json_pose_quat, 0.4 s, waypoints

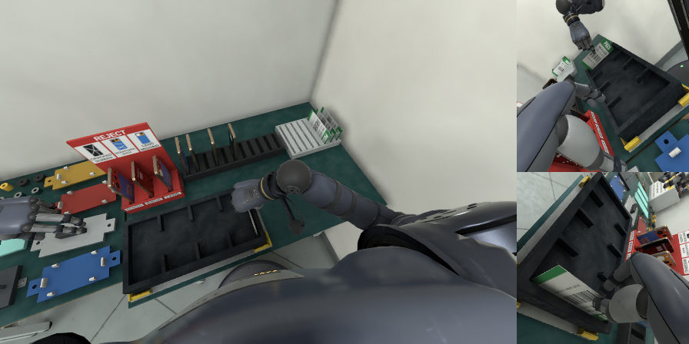R 329 -52 130, 27 -3 -96, 4 100 -2, 0, tips 15 42 124, 17 53 125, 6 45 63, -10 43 56, -22 42 50. L 365 399 212, 1 -18 -98, 12 98 -17, 90, tips 15 6 124, 24 -100 125, 6 -99 125, -10 -40 66, -22 -39 60. Base. Camera 115 -21 674, 50 -15 -85, -29 -96 0
{"right": {"position": [0.329, -0.052, 0.130], "rotation": [0.135, 0.021, 0.991, -0.013], "gripper": 0.000, "thumb": [0.015, 0.042, 0.124], "index": [0.017, 0.053, 0.125], "middle": [0.006, 0.045, 0.063], "ring": [-0.010, 0.043, 0.056], "little": [-0.022, 0.042, 0.050]}, "left": {"position": [0.365, 0.399, 0.212], "rotation": [0.011, 0.059, 0.994, -0.088], "gripper": 0.090, "thumb": [0.015, 0.006, 0.124], "index": [0.024, -0.100, 0.125], "middle": [0.006, -0.099, 0.125], "ring": [-0.010, -0.040, 0.066], "little": [-0.022, -0.039, 0.060]}, "base": [0.000, 0.000, 0.000]}

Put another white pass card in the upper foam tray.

{"right": {"position": [0.329, -0.040, 0.119], "rotation": [0.134, 0.020, 0.991, -0.013], "thumb": [0.016, 0.038, 0.124], "index": [0.016, 0.057, 0.126], "middle": [0.006, 0.045, 0.062], "little": [-0.021, 0.041, 0.051]}, "left": {"position": [0.366, 0.400, 0.212], "rotation": [0.010, 0.058, 0.995, -0.084], "index": [0.024, -0.099, 0.125], "little": [-0.021, -0.039, 0.059]}, "base": [0.000, 0.000, -0.001]}
